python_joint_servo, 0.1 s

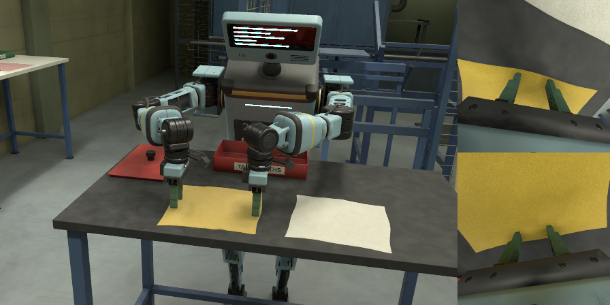R joints 117 29 -78 69 81 -97 -52, 638 -219 14, 1 -2 -100, 100 3 1, 48. L joints 124 1 -91 50 -88 90 -39, 633 12 14, 0 -1 -100, 100 4 0, 48. Torso joints 329. Base. Camera 1749 93 578, -93 -14 -34, -16 99 4
right.servo_j([2.039, 0.506, -1.364, 1.212, 1.417, -1.694, -0.915])
right.gripper.move(0.048)
left.servo_j([2.158, 0.015, -1.586, 0.873, -1.538, 1.566, -0.674])
left.gripper.move(0.048)
torso.move(0.329)
base.move(0.000, 0.000, 0.000)

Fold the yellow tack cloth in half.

right.servo_j([2.034, 0.501, -1.365, 1.201, 1.416, -1.693, -0.917])
right.gripper.move(0.040)
left.servo_j([2.153, 0.015, -1.588, 0.871, -1.541, 1.561, -0.681])
left.gripper.move(0.040)
